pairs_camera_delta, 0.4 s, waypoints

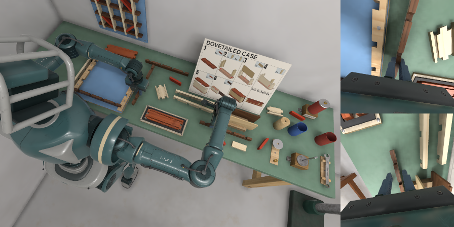R 219 48 928, -6 41 91, 34 -85 40, 28. L -172 -117 998, -6 41 91, 93 36 -10, 11. Base. Camera 1783, 6 -41 -91

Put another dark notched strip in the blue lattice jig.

R: position x=+0 y=+0 z=+0 | L: position x=-13 y=-38 z=-25 rotation rx=+1.0 ry=-7.9 rz=-17.7 grip=-11
